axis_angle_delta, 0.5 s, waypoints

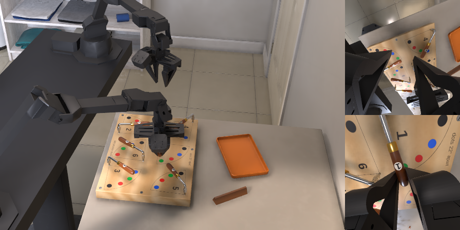R 485 -117 34, 3 2 -100, 97 25 3, 12. L 434 95 155, 4 -5 -100, 89 -45 6, 40. Camera 742 -1190 1034, -16 78 -61, 97 22 3

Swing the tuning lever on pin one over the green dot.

right position: -0.4 -0.1 0.0; rotation: -0.09 0.20 -0.98 2.9; gripper: 4.0
left position: 0.0 0.0 0.0; rotation: -0.50 -0.60 0.63 0.6
